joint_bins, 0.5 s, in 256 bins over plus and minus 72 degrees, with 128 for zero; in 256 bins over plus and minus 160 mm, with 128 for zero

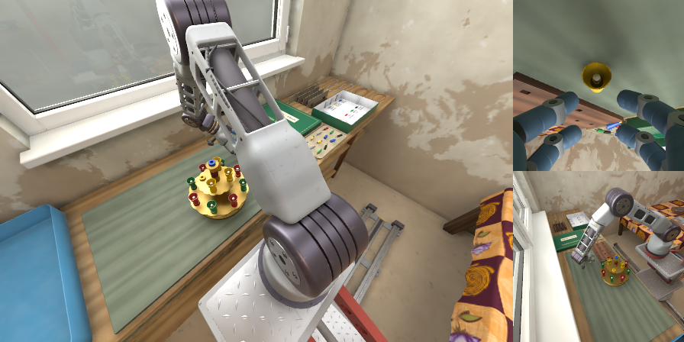R joints 9 53 94 -43 65 58, 761 -235 74, -42 -55 -72, 80 -61 0, 35, tips 18 -26 147, 18 25 147, -18 25 147, -18 -25 147. Torso joints 430. Base. Head -43 49. Camera 260 137 617, 48 -45 -76, -68 -73 0

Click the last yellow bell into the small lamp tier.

130 133 128 126 124 132 47 128 134 128 128 123 128 128 122 129 128 134 128 128 128 128 128 128 128
